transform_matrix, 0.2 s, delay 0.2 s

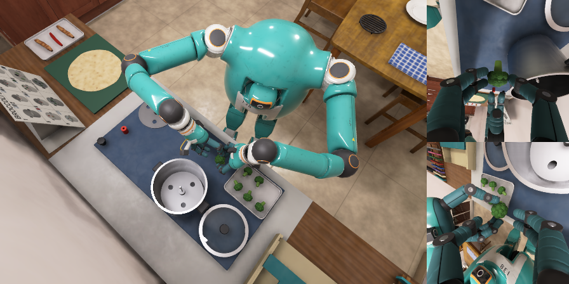R 442 -101 249, 4 60 -80, -4 -79 -61, 53, tips 0 -36 145, 12 35 147, -12 35 147. L 444 -64 215, -3 -48 -88, 100 -5 0, 33, tips 0 26 145, 12 -24 146, -12 -25 147. Base. Camera 731 -32 1028, -39 -10 -92, -33 94 4
right matrix: 0.998 -0.043 0.039 0.442 -0.058 -0.795 0.604 -0.101 0.006 -0.605 -0.796 0.249; gripper: 0.053; thumb: 0.000 -0.036 0.145; index: 0.012 0.035 0.147; middle: -0.012 0.035 0.147
left matrix: 0.044 0.999 -0.026 0.444 0.876 -0.051 -0.480 -0.064 -0.481 -0.001 -0.877 0.215; gripper: 0.033; thumb: 0.000 0.026 0.145; index: 0.012 -0.024 0.146; middle: -0.012 -0.025 0.147
base: 0.000 0.000 0.000

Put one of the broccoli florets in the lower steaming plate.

right matrix: 0.998 -0.043 0.040 0.442 -0.058 -0.795 0.604 -0.100 0.006 -0.605 -0.796 0.245; gripper: 0.054
left matrix: 0.042 0.999 -0.024 0.443 0.877 -0.048 -0.478 -0.063 -0.479 -0.001 -0.878 0.216; gripper: 0.019; thumb: 0.000 0.018 0.143; index: 0.012 -0.018 0.145; middle: -0.012 -0.018 0.145
